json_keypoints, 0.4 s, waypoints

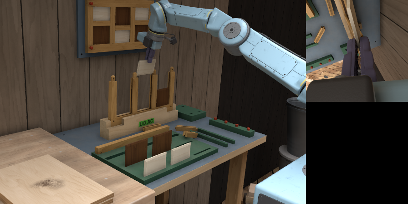R 811 -9 279, 29 0 -96, 96 0 29, 5. Base. Camera -202 987 511, 67 -68 -28, -70 -71 5
{"arm": {"points": [775.5, -8.9, 393.5, 799.0, -8.7, 275.2, 822.7, -8.6, 282.5]}, "base": [0.0, 0.0, 0.000]}

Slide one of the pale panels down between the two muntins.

{"arm": {"points": [781.3, -9.3, 378.3, 808.7, -8.8, 261.1, 827.8, -8.7, 267.2]}, "base": [0.0, -0.1, 0.000]}
